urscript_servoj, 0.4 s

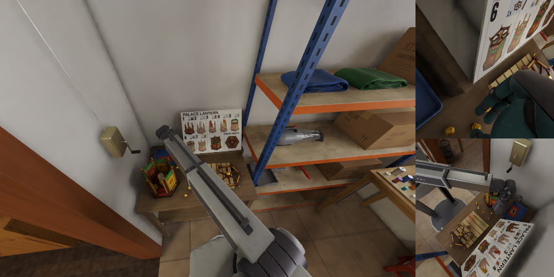R joints -32 87 208 -17 -97 103, 637 325 137, -18 27 -95, 25 -92 -31, 16, tips 16 33 121, 24 65 123, 6 63 122, -8 31 78, -18 32 70. Torso joints 697. Base. Camera 36 166 880, 71 -5 -70, -7 -100 0
servoj([-0.5622, 1.5216, 0.208, -0.2922, -1.6954, 1.8029])
rq_move(211)
set_thumb([0.016, 0.033, 0.121])
set_index([0.024, 0.065, 0.123])
set_middle([0.006, 0.063, 0.122])
set_ring([-0.008, 0.031, 0.078])
set_little([-0.018, 0.032, 0.070])
set_torso([0.697])
set_base([0.000, 0.000, 0.0000])

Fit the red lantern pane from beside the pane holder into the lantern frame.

servoj([-0.5566, 1.5416, 0.141, -0.3780, -1.8321, 1.8728])
rq_move(209)
set_thumb([0.015, 0.033, 0.121])
set_middle([0.007, 0.062, 0.122])
set_ring([-0.008, 0.031, 0.077])
set_little([-0.017, 0.032, 0.071])
